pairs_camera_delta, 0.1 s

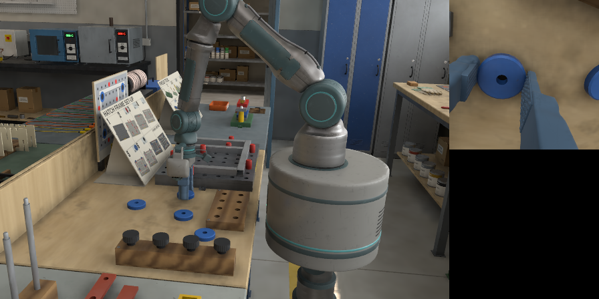R -134 153 1412, -4 98 19, -14 19 -97, 55. Base. Camera 598, 2 -95 -31

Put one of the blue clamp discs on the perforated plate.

position x=+1 y=-29 z=-6 grip=-9 | base forward=+0 left=+0 turn_left=+0.0
